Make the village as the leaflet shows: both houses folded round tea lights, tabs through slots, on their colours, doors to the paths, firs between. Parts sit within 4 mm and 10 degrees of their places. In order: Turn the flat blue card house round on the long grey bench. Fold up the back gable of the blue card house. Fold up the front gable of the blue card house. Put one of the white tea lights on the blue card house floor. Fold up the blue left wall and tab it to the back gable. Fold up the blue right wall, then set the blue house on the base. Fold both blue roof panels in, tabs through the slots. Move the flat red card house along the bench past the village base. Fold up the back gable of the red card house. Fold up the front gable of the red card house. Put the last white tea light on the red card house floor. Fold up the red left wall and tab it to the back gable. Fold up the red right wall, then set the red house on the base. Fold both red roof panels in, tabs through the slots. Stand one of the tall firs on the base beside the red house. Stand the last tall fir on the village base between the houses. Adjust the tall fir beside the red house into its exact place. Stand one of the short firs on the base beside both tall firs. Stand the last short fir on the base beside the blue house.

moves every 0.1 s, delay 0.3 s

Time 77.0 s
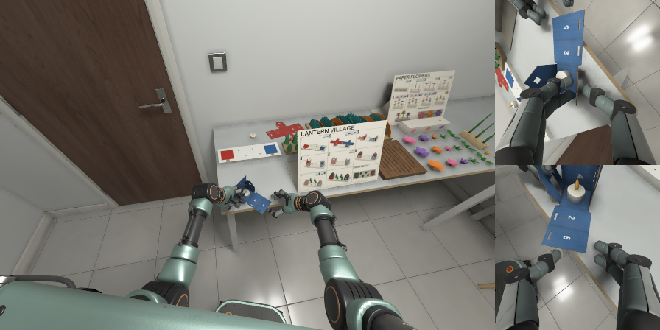C550 R526693354442572538541486590050t500466646i512533647m488533647e554626256 L487686356542582539450556434009t500514645i512488647m488488647e450630255

Lt500495500i500505500m500505500
Lt500495500i500504500
Lt500495498i500504498m500505498
Lt500490494i500508495m500509495
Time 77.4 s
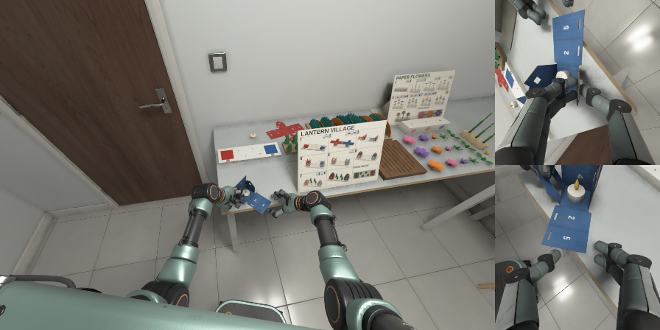C550 R526693354442572538541486590050t500466646i512533647m488533647e554626256 L487685356542582539450556434000t500510646i512493647m488493647e450630255

Lt500486491i500512493m500513493
Lt500486492
Lt500486493i500512495m500511495
hold
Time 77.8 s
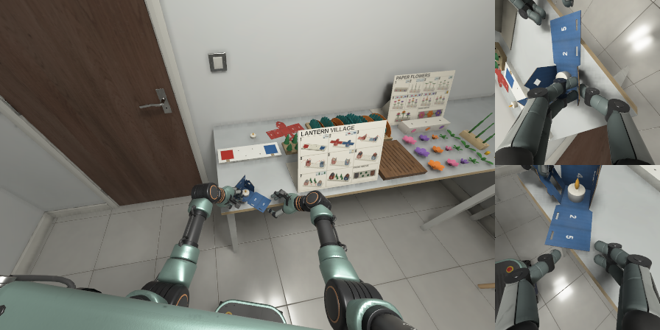C550 R526693354442572538541486590050t500466646i512533647m488533647e554626256 L487685356542582539450556434000t500507645i512494646m488496646e450630255

hold
L502498502494500503500
L503496506488500507500
L505493509484500508500
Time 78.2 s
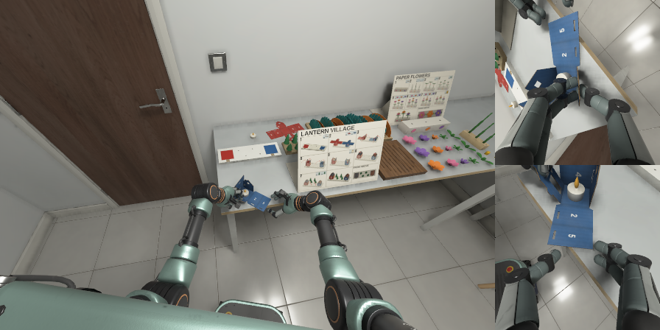C550 R526693354442572538541486590050t500466646i512533647m488533647e554626256 L487685356542582539450556434000t500507644i512494646m488496646e450630255

L504494509482501508500
L504495509482501509500
L505495509483501510500
L506496508484501510500
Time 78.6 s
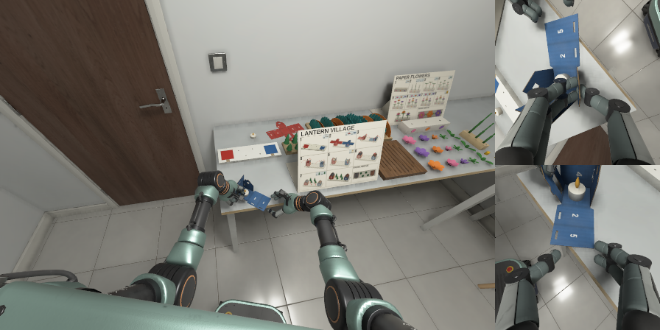C550 R526693354442572538542486590050t500466646i512533647m488533647e554626256 L488684359533592520445536425000t500507644i512494646m488496646e454625268

L506497508485501510500
L505498507487501509500
L503498505489501507500
L501497503493500503500
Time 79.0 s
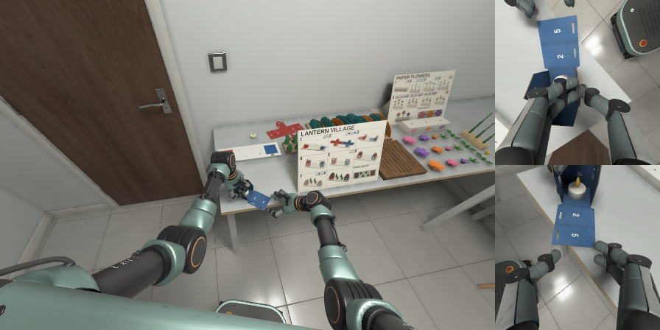C550 R526693353442572538542486590050t500466646i512533647m488533647e554626255 L490683362520598497441509420000t500507644i512494646m488496646e459614287

L498497501496500498500
L497498499497500496500i500513494m500509496
R499498499 L496498499497500496500
R496499504500498500500
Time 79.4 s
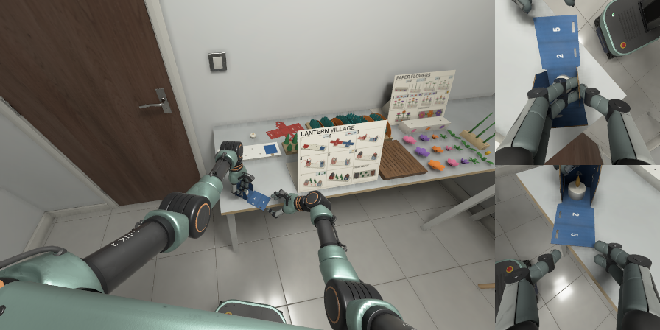C550 R526693353442572538541486590050t500466646i512533647m488533647e554626255 L490683364515598485440497420000t500507644i512494646m488497646e460603298

R492499511500496500500 L499498499
R490499514500494500500 L500498499500500499500
R490499512500495500500
R493499507500499502500 L501500497502500503500
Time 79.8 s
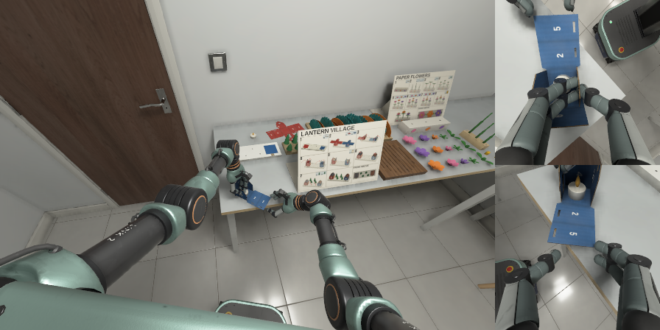C550 R524693356441572536539486591050t500466646i512533647m488533647e554624259 L490682364518597483440497420000t500507644i512494646m488496646e459600301

R497500502500503505500 L503500495503500506500
R501500499500505506500 L505501494504500508500
R502499498500506506500 L505500496504500508500
R499491499500509509500 L504500497503500505500
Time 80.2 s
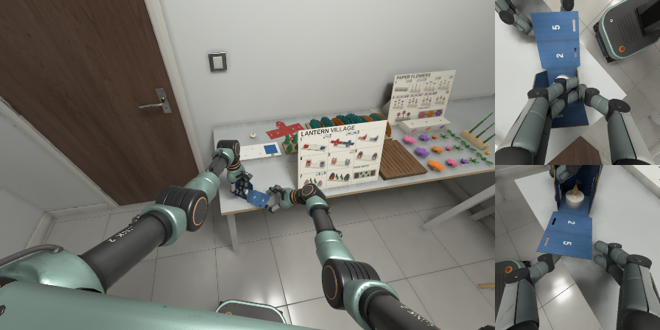C550 R521693359438570535537487592050t500466646i512533647m488533646e554621265 L491683364515598485440496420000t500507644i512494646m488496646e461602299

R496482501500511512500
R490481505500511511500
R484487509500509510500
R479497511500507508500
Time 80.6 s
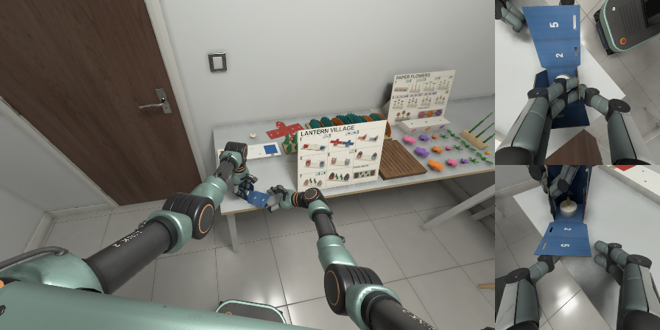C550 R521690360434562543549493587050t500466646i512533647m488533646e554623261 L491683363508599489441495420000t500507644i512494646m488496646e463603297

R479505512500505506500
R486506508500503504500
hold
hold
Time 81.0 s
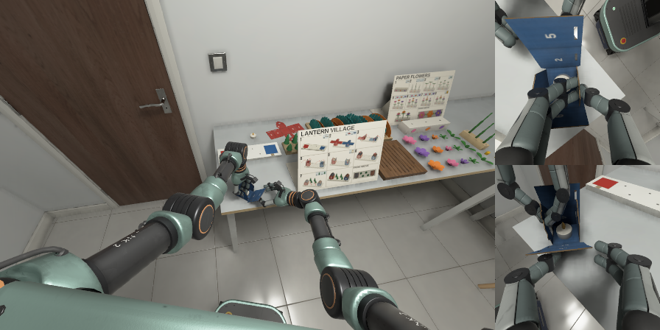C550 R513688365432554550559500581050t500466646i512533647m488533646e551622263 L492683363508599489440495420000t500507644i512494646m488496646e463603297

hold
hold
hold
R499498499t500500499
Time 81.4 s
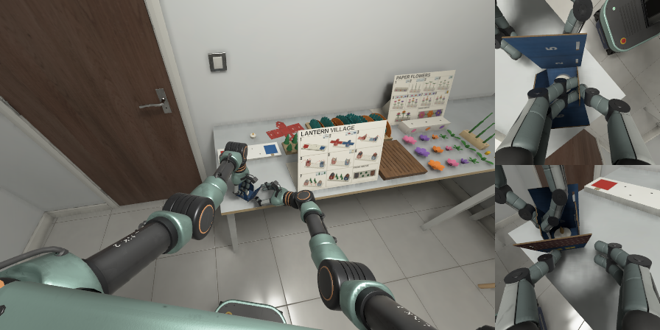C550 R512689365432553550560501580050t500466646i512533647m488533646e551621265 L492683363508599489440495420000t500507644i512494646m488496646e463603297

hold
hold
Rt500499500
hold
hold
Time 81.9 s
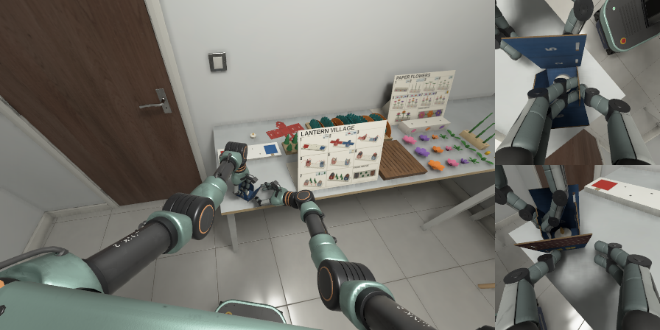C550 R512688365432553550560501580050t500466645i512533647m488533646e551621264 L492683363508599488440495420000t500507644i512494646m488496646e463603297

R497497501502502502500 Li500514493m500508496
R495496504503503503500
R494496504502503503500t500500501
R495496504
R495497503501501501500
R495497502
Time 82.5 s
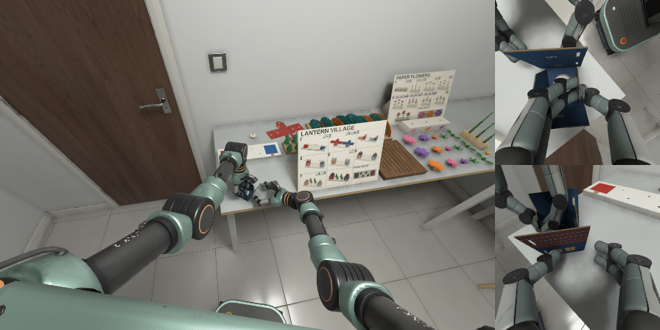C550 R511688367432550553562500579051t500465645i512533647m488533646e550621265 L492683363508599489441495420000t500507644i512495646m488496646e463603297

hold
R499497499
R504498496
R509499493
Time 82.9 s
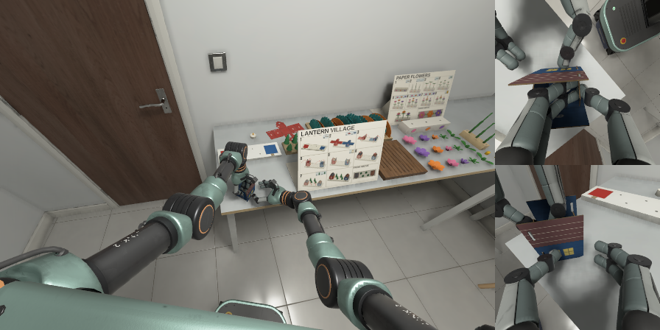C550 R509687368432549555563500578050t500466646i512533647m488533646e550621266 L491683364508599489441495420000t500507644i512494646m488497646e463603297

R508499493
hold
R501499498
hold
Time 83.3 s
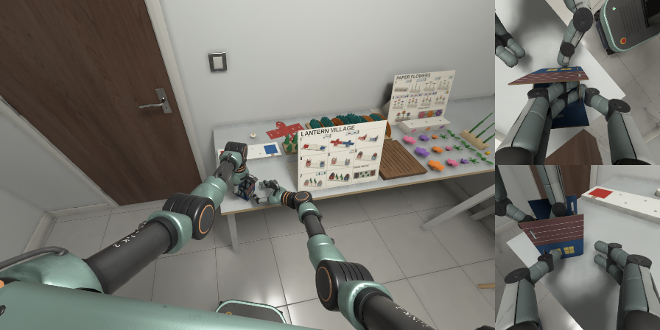C550 R511687367432548555563500578050t500466646i512533647m488533646e551622263 L492683363508599489441495420000t500507644i512495646m488496646e463603297

hold
hold
R510493493 L499497499
R521486486501500500500 L500494499
R526483479505500499500 L500490499502499499500
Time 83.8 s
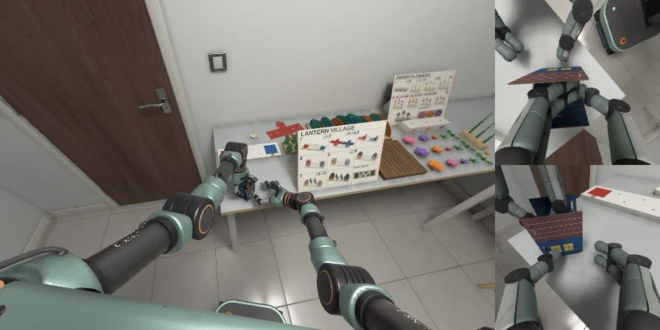C550 R512687366432548555563500578050t500466646i512533647m488533646e551622263 L492683363508599488440495420000t500507644i512495646m488496646e463603297

R524481475510500499500 L499486498504498498500
R519481473515500499500 L493486497504493498500
R515482474518500498500 L488487498503487498500
R514483474519500498500 L485489500502483499500
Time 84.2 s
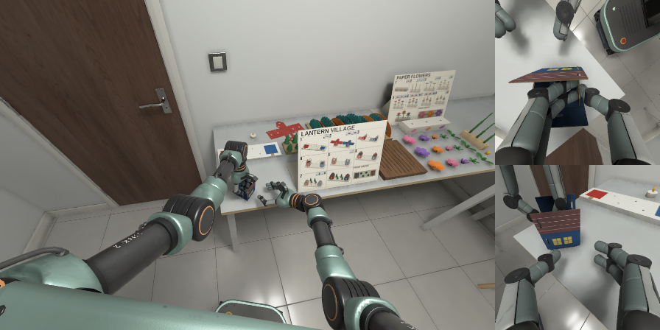C550 R520681360432547557563496578050t500466646i512533647m488533646e554628249 L492681363509599490441497419000t500507644i512495646m488496646e463607293

R514483474519500498500 L485491501501482500500
R514484474520500498500 L485492500500482500500m500507497
R514484475520500498500 L485492500500483500500
R514484475519500498500 L485492500500482500500
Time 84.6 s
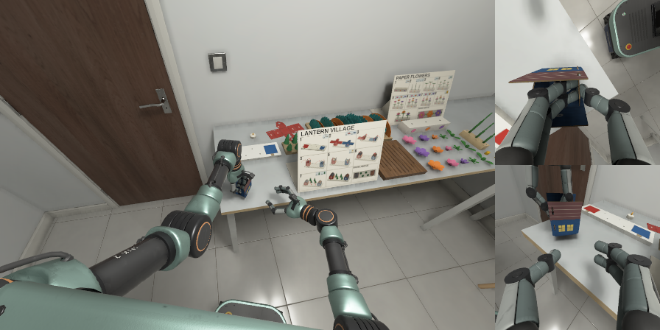C550 R527674350433533567562475574050t500466646i512533647m488533646e557631233 L487676364512599496458502409000t500507644i512495646m488496646e461612288

R515484474519500498500 L485492500500482500500
R515484475519500498500 L486493500500484500500
R514483475520500498500 L488494500499486500500
R514483475520500497500 L493496500500491500500
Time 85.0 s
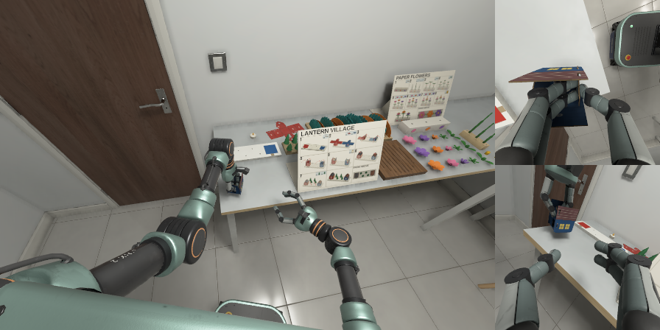C550 R533667340434516574561454565050t500466646i512533647m488533646e562631221 L481673365513599500483502402000t500507644i512495646m488496646e457615286

R514484474520500497500 L497497500
R514484475519500498500
R514484475519500498500 L500499499
R515484475519500498500
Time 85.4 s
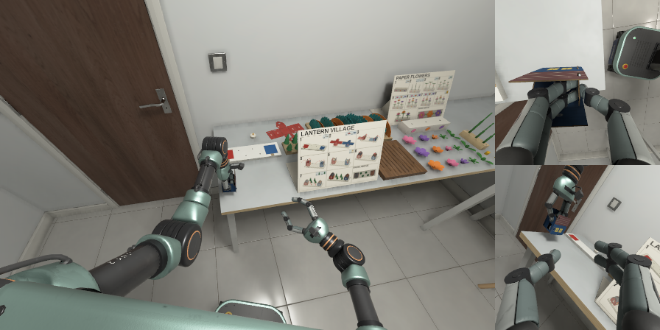C550 R539660329434498575558435549050t500466646i512533647m488533646e567629212 L477671365513599501499502400000t500507644i512495646m488496646e455616286

R513485477518500498500
R508490486512500499500
hold
R499498499
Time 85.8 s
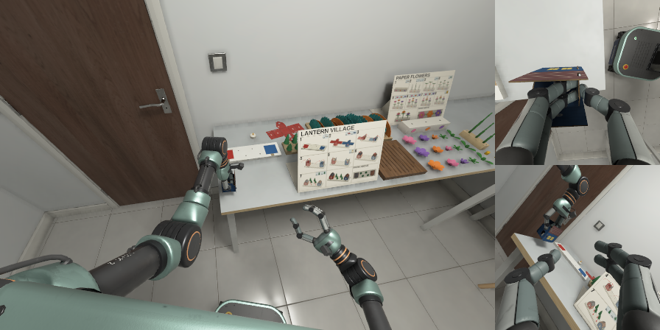C550 R546653319434480573556423530050t500466646i512533647m488533646e573627207 L477671365512599502499502400000t500507644i512495646m488496646e455616286

hold
hold
hold
hold
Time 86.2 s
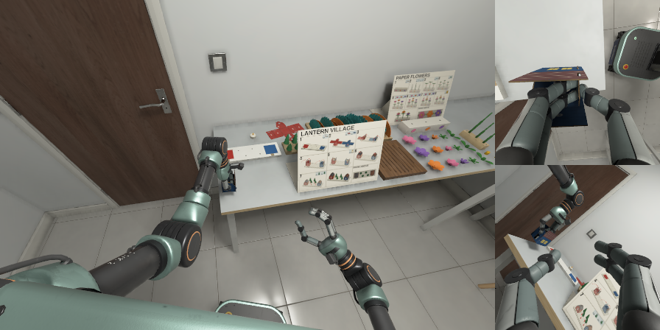C550 R547651317434475571556421524050t500466646i512533647m488533646e573627207 L477671365512599502499502400000t500507644i512495646m488496646e455616286

R499500499 L499498498
hold
hold
hold
B502499500
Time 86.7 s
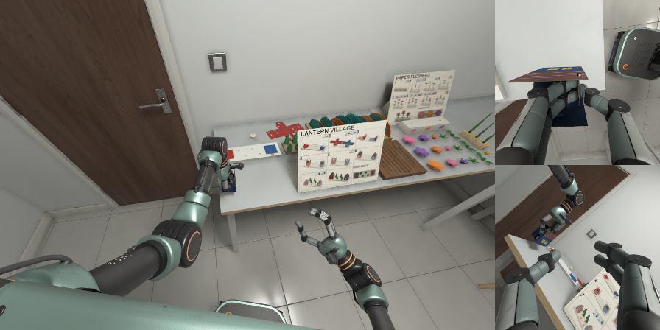C550 R547651317434475571556421524050t500466646i512533647m488533646e573627207 L477671365512599502499502400000t500507644i512495646m488496646e455616285

B507494501
B515488503
B523481504
B531476505
B538470506
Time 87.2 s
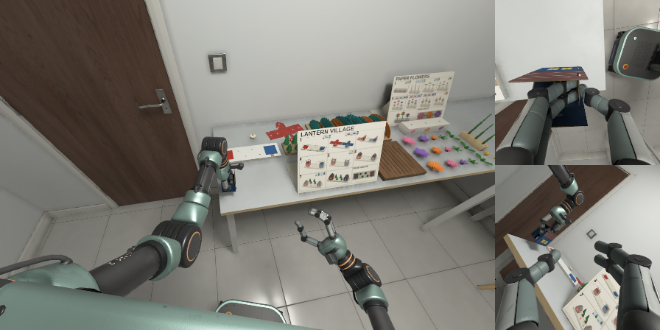C550 R547651318434475571555420524050t500466646i512533647m488533646e575628208 L478671365513599502499502400000t500507644i512495646m488496646e456616287

B543466507
B549462508
B552459508
L501500500 B553458508
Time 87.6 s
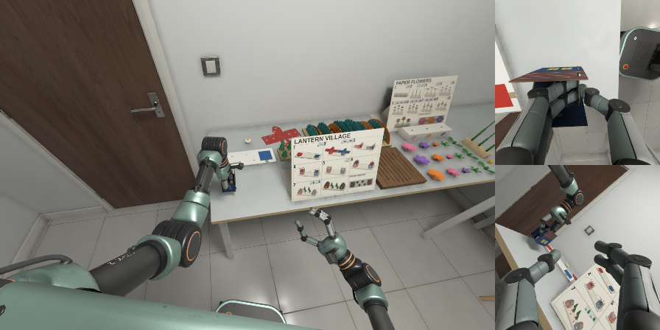C550 R547651317434475571556421524050t500466646i512533647m488533646e573627207 L477671365513599502499502400000t500507644i512495646m488496646e455616286

B555457509
B556456510
B555457509
Li500515492m500507497 B553458508
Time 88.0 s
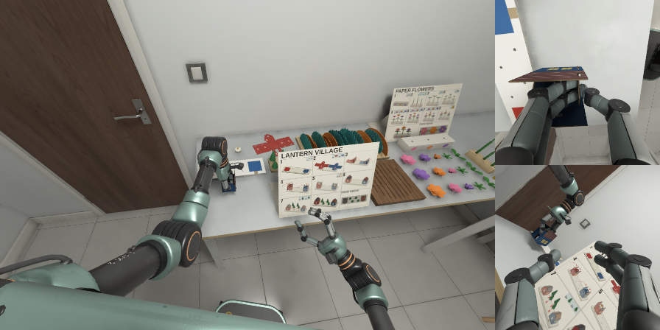C550 R547651317434475571556421524050t500466646i512533647m488533646e573627207 L477671365512599502499502400000t500507644i512495646m488496646e455616286

L500499499 B548462508
B544465508
B537471506
B531476505
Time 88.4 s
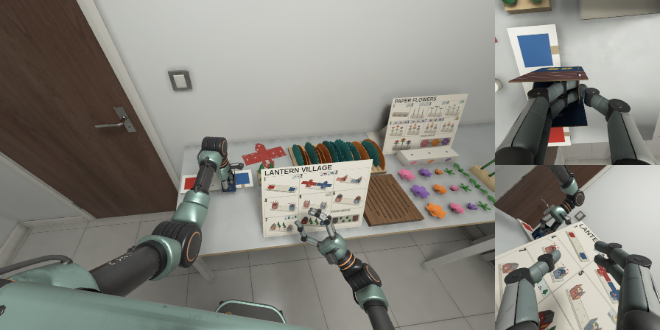C550 R546651317434475571556421524050t500466646i512533647m488533646e573627206 L477671364512599501499502400000t500507644i512495646m488496646e454616285

B524481504
B516487503
B508493501
hold
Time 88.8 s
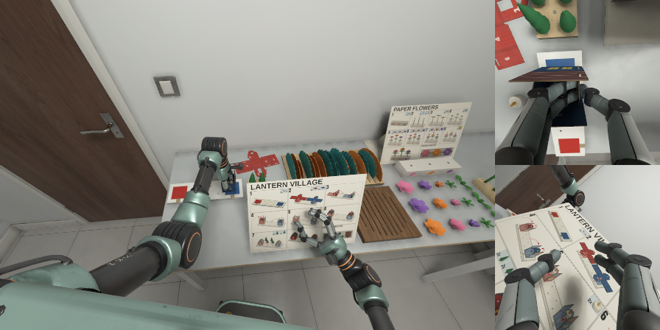C550 R546651316434475571556421524050t500466646i512533647m488533646e572627206 L476671364512599501499502400000t500507644i512495646m488496646e454616284

hold
hold
hold
hold
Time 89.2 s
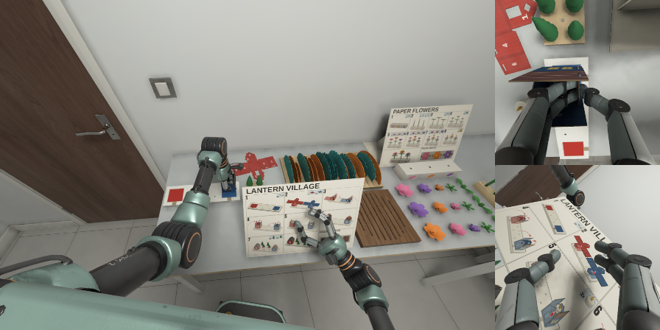C550 R546651317434475571556421524050t500466646i512533647m488533646e573627206 L477671364512599502499502400000t500507644i512495646m488496646e455617285

hold
hold
hold
hold
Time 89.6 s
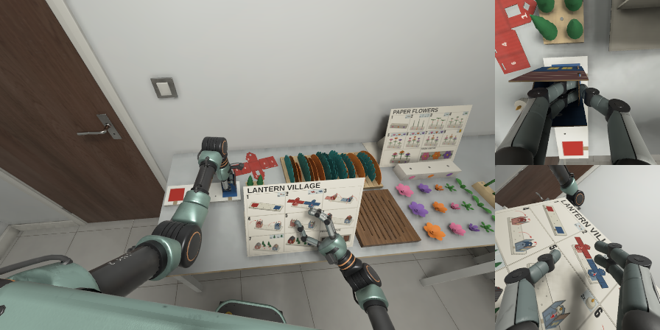C550 R547651317434475571556421524050t500466646i512533647m488533646e573627207 L477671365512599501499502400000t500507644i512495646m488496646e455616285

hold
L499502499500499500500
L499505499500498500500
L499507499500497500500
